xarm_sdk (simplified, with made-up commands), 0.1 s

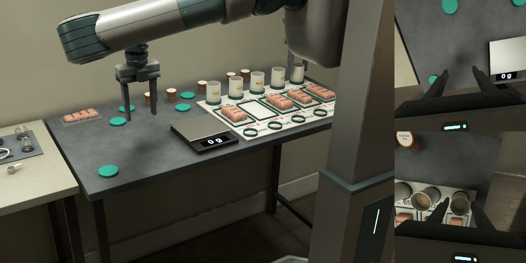R 603 -360 69, 0 0 -100, 0 -100 0, 68. L 410 440 133, 0 0 -100, 0 -100 0, 76. Base. Camera -828 911 761, 78 -42 -47, -48 -88 -1
right.set_servo_cartesian([603.4, -360.3, 69.0, -179.9, 0.1, -0.1])
right.set_gripper_position(448)
left.set_servo_cartesian([409.8, 440.2, 133.3, -180.0, 0.1, -0.1])
left.set_gripper_position(502)
base.move(0.0, 0.0, 0.0)

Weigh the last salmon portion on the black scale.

right.set_servo_cartesian([603.4, -359.9, 70.0, -179.9, 0.1, 0.0])
left.set_servo_cartesian([409.9, 440.0, 133.3, -180.0, 0.1, -0.1])
base.move(0.2, 0.1, 0.0)
